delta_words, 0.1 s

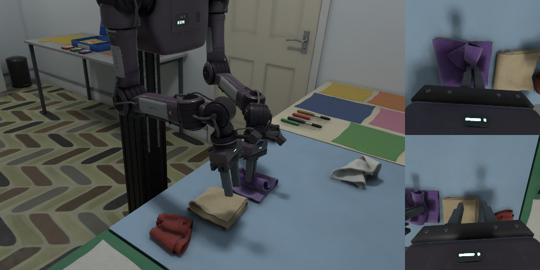R 90 513 724, 19 97 -15, -46 -4 -89, 43. L 166 600 902, -5 98 -20, -61 -19 -77, 5. Base. Camera 1425, 1 45 90, 100 -2 0

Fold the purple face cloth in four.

L left 3 down 10 near 5 tipaway 0 open 11 B500500500
